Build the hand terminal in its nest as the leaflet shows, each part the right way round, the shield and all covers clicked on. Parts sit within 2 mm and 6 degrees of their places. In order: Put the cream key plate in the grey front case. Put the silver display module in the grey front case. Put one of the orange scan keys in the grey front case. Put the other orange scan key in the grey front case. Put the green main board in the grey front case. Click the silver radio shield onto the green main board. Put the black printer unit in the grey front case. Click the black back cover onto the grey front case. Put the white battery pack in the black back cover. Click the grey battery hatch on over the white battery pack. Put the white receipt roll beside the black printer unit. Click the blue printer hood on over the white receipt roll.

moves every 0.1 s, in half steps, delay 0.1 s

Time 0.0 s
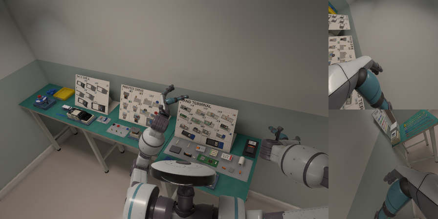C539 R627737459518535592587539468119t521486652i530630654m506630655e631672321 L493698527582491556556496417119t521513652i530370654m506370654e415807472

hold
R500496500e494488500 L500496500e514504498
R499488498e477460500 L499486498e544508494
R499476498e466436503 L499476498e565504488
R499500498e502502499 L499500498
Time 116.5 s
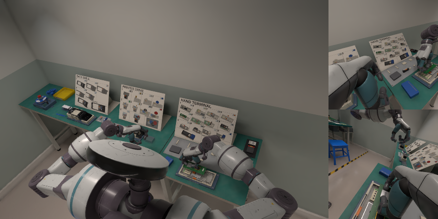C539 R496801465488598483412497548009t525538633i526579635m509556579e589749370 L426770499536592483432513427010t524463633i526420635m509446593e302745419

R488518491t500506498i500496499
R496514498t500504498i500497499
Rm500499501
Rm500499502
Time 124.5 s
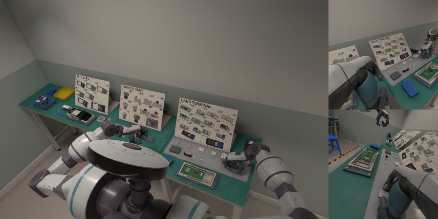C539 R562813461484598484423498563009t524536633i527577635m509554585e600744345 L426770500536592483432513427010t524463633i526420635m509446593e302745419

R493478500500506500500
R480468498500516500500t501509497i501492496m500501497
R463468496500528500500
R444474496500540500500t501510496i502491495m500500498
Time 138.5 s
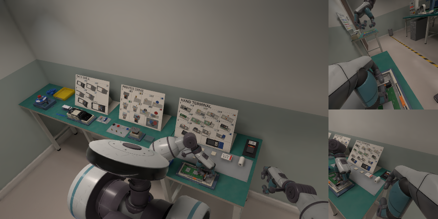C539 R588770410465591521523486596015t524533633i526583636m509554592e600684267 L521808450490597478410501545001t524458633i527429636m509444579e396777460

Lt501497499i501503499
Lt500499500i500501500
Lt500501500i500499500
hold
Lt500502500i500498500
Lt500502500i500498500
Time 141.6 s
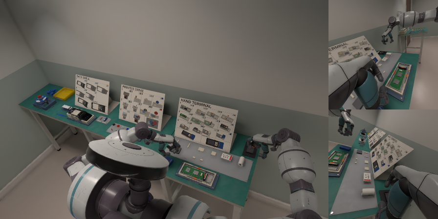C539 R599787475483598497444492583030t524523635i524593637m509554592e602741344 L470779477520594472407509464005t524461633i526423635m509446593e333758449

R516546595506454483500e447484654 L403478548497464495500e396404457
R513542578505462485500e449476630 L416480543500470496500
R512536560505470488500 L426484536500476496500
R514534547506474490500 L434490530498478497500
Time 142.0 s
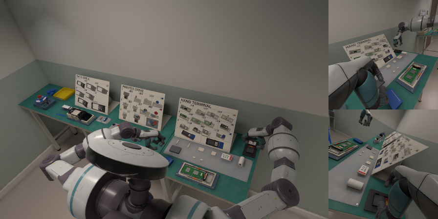C539 R601796494492600497420495560030t524523635i524593637m509554592e590739377 L450774487530593477419511442005t524461633i526423635m509446593e311738439

R509528532504482491500 L450492525499484498500
R506522518501490495500 L465494519500490500500e473426493
R506520510501494495500 L471496515500492500500e478422499
R505516513502494496500 L473494514500494500500e483440494
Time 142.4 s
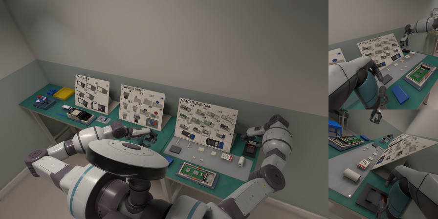C539 R603802500496600500413496550030t524523635i524593637m509554592e582734393 L440772493533592480426512433005t524461633i526423635m509446593e301720435

R506518510501494497500 L473496514499494498500e484484481
R502516511501496497500 L466496518501492497500e490534467
R500520507501498497500 L455498522499492498500e488566452
R502516503 L451496524500494500500
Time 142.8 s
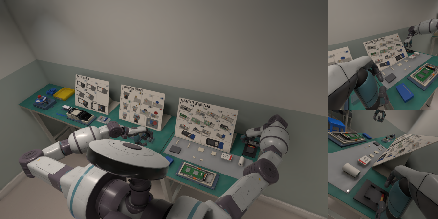C539 R603806503497600500411497546030t524523635i524593637m509554592e577732400 L433771496535592482430513429005t524461633i526423635m509446593e298716431

R502510499 L462498518500496500500
L478500510
L491500505
L499500503501500502500
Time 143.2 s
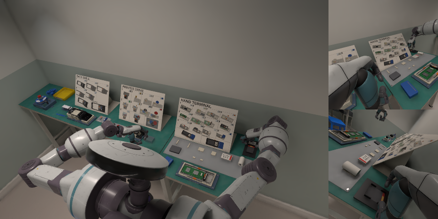C539 R604807503498600501411498546030t524523635i524593637m509554592e575732401 L426771499536591482432513428005t524461633i526423635m509446593e296726423

L500500500
hold
R500502500
R502510499498498501500
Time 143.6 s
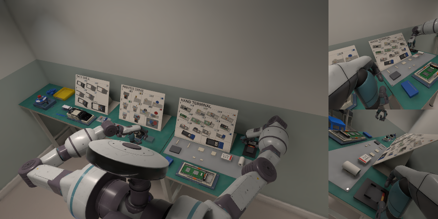C539 R604808503498600501411498546030t524523635i524593637m509554592e575732402 L426771499536592483432513428005t524461633i526423635m509446593e296726423

R502518499
R498520501
R500518500
R502510499
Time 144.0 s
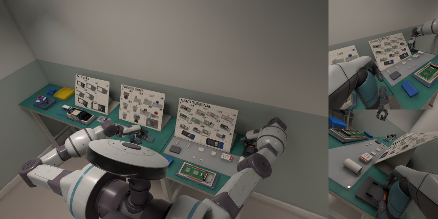C539 R604812503497600500411497546030t524523635i524593637m509554592e570730407 L426771499536592482432513428005t524461633i526423635m509446593e296725423

R500506500
hold
hold
Rt500501499i500500499
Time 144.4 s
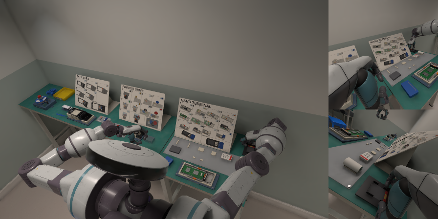C539 R604812503497600500411498546030t524523635i524593637m509554592e569729408 L426771499536592483432513428005t524461633i526423635m509446593e296725423

Rt500504498i500497498
Rt500505499i500496499
Rt500501500i501496500
R500502500t500498501i500499500
Rt500501500i500498499e502504496
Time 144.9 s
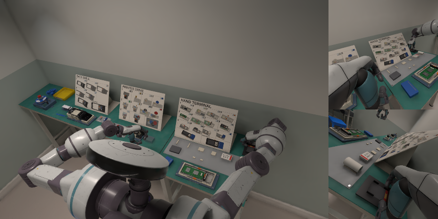C539 R604812503497600500411498546026t524525634i525590635m509554592e569729408 L426771499536592483432513428005t524461633i526423635m509446593e296726423

Rt500504499i500495498m500500496
Rt500507499i501494498
Rm500500496
Rt501507498i501492498m500500496
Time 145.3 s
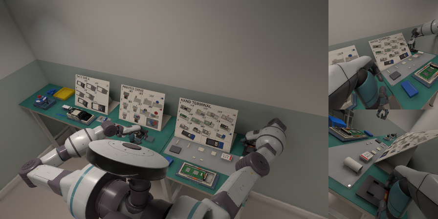C539 R604812503498600500411498546025t524526634i525589635m509554589e570729408 L426771499536592483432513428005t524461633i526423635m509446593e296726423

Rm500500496
Rm500500496
Rm500500496
hold
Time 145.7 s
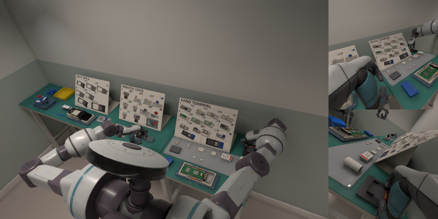C539 R604813503498600500411498546025t524526633i525589635m509554585e570729408 L426771499536592483432513428005t524461633i526423635m509446593e296726423

R500494500m500500496
R500484500
R497472495
R491464489500502500500m500502499
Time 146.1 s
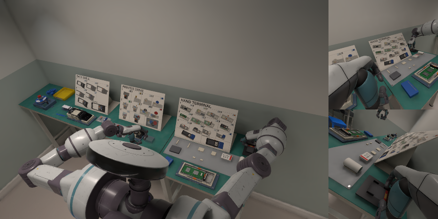C539 R604811503498600500411498546025t525527633i525589635m509554580e572730406 L426771499536592482432513428005t524461633i526423635m509446593e296726423

R487460482501504502500
R475456478501508502500
R463454473501514502500
R455454471501516502500e548524409
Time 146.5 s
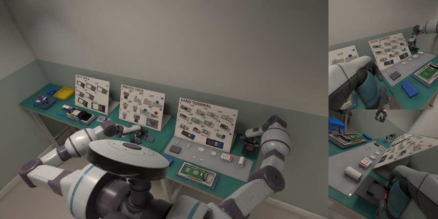C539 R600802499498600500413499548025t525527633i525589635m509556579e583737390 L426771499536592483432513428005t524461633i526423635m509446593e296726423

R445454465501522502500e546518405 L500500500
R429456463502528503500e542520401
R417460458502534503500
R406462455499542503500
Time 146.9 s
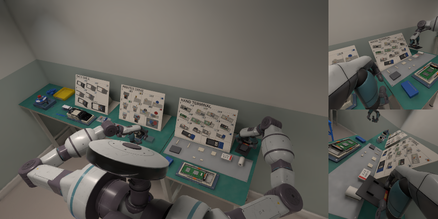C539 R588793492499600500422499562025t525527633i525589635m509556579e593742370 L426771499536592482432513428005t524461633i526423635m509446593e296726423

R396468454500546504500
R390474456502548503500
R390482458501548502500
R390488458501550502500
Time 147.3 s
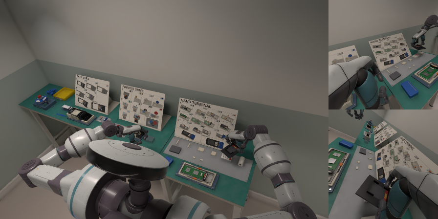C539 R564785481499600500451499587025t525527633i525589635m509556579e599745348 L426771499536592482432513428005t524461633i526423635m509446593e296726423

R388494459499550503500
R389498461501550502500
R387506462501552502500
R389512461501552502500
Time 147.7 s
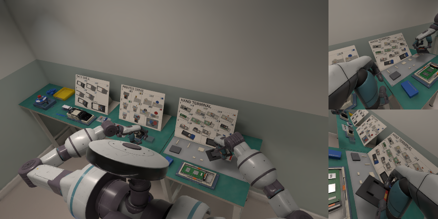C539 R540784472499600501487499599025t525527633i525589635m509556579e596752346 L426771499536592482432513428005t524461633i526423635m509446593e296726423

R390520463500552500500
R391528464497552499500e438568553
R397540468497548499500e430568555
R412548473499540498500e428568547
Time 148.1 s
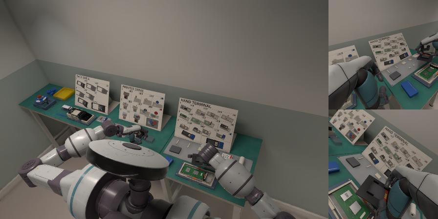C539 R519787464498600502522499598025t525527633i525589635m509556579e587763352 L426771499536592482432513428005t524461633i526423635m509446593e296725423

R432554480498532497500e436558533
R458556488496520498500
R478548494497510499500
R491538496
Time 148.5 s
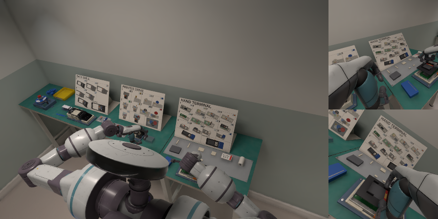C539 R504799460499600501546499589025t525527633i525589635m509556579e573777357 L426771499536592483432513428005t524461633i526423635m509446593e296725423

R497520499
hold
R500502500
hold
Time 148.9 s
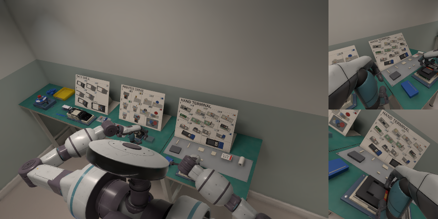C539 R503803459499600501546500589025t525527633i525589635m509556579e572778357 L426771499536592483432513428005t524461633i526423635m509446593e296725423

hold
R502508499
R502512499
R500512500
R500508500502500499500
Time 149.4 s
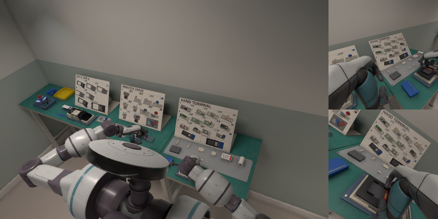C539 R503805459499600501546500589025t525527633i525589635m509556579e572778356 L426771499536592482432513428005t524461633i526423635m509446593e296725423

R500508500
R500508500
R500508500
R500510500
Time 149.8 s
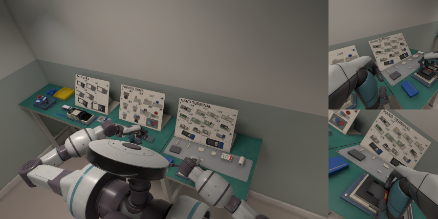C539 R503806459499600502546499589025t525527633i525589635m509556579e572779355 L426771499536592483432513428005t524461633i526423635m509446593e296725423

R500514500
R500518500
R500522500
R500524500e501502497
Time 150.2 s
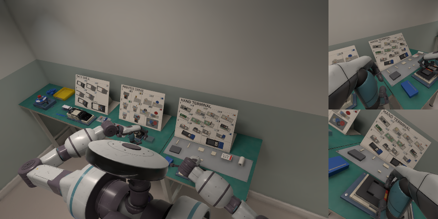C539 R503806459499600502546498589025t525527633i525589634m509556579e572779355 L426771499536592483432513428005t524461633i526423635m509446593e296725423

Re502500499
hold
R500516500
R500512500
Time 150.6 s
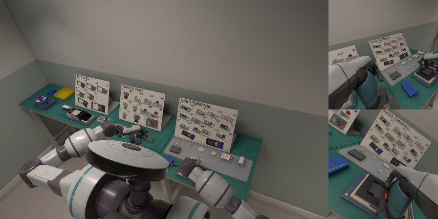C539 R503807459499600502546499589025t525527632i525589634m509556579e572778355 L426771499536592483432513428005t524461633i526423635m509446593e296726423

R500508500
R500504500
hold
hold
